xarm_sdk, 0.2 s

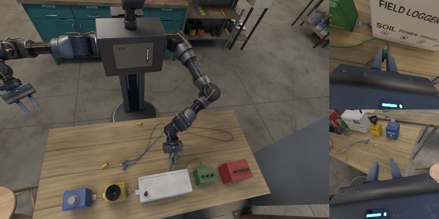R 368 -500 308, 66 38 -64, 50 -87 -1, 30. L 679 132 53, 67 -4 -74, -7 -100 0, 13. Camera 872 -90 1020, -48 23 -85, 25 96 12
right.set_servo_cartesian([368.0, -499.6, 308.1, -179.5, -50.0, 29.4])
right.set_gripper_position(236)
left.set_servo_cartesian([679.0, 132.2, 53.2, -179.7, -42.3, -4.1])
left.set_gripper_position(97)

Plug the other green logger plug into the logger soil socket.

right.set_servo_cartesian([367.8, -499.8, 308.1, -179.5, -50.0, 29.4])
left.set_servo_cartesian([684.4, 135.2, 53.1, -179.7, -42.3, -4.1])
left.set_gripper_position(1)
